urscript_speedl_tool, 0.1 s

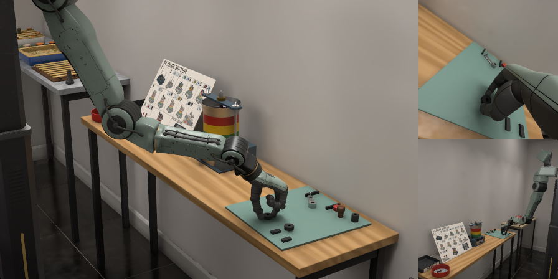R 177 938 1886, 0 100 0, 92 0 39, 12, tips 20 33 148, 21 76 150, 8 53 83, -14 48 74. Base. Camera 966, 0 35 94, 100 0 0

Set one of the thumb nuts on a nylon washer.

speedl(in_tool([0.006, -0.003, -0.009, 0.00, 0.00, 0.00]), a=5)
rq_move(255)
set_thumb([0.000, 0.000, 0.000])
set_index([0.000, 0.000, 0.000])
set_middle([0.000, 0.000, -0.013])
set_ring([0.000, 0.005, -0.011])
set_base([0.000, 0.000, 0.00])
